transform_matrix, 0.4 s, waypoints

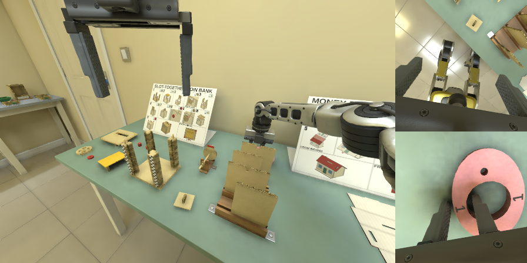R 598 -310 13, 0 0 -100, -46 -89 0, 33. L 337 52 348, 0 0 -100, 0 -100 0, 110. Base. Head -5 28. Camera 131 -8 380, 88 -8 -46, -9 -100 0
right matrix: 0.890 -0.455 0.001 0.598 -0.455 -0.890 -0.003 -0.310 0.002 0.002 -1.000 0.013; gripper: 0.033
left matrix: 1.000 0.001 0.000 0.337 0.001 -1.000 -0.001 0.052 0.000 0.001 -1.000 0.348; gripper: 0.110
base: 0.000 0.000 0.000
head: -0.086 0.481

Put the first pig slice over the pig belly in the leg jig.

right matrix: 0.890 -0.455 0.002 0.598 -0.455 -0.890 -0.003 -0.310 0.003 0.002 -1.000 0.019; gripper: 0.013
left matrix: 1.000 0.001 -0.001 0.337 0.001 -1.000 -0.001 0.052 -0.001 0.001 -1.000 0.349
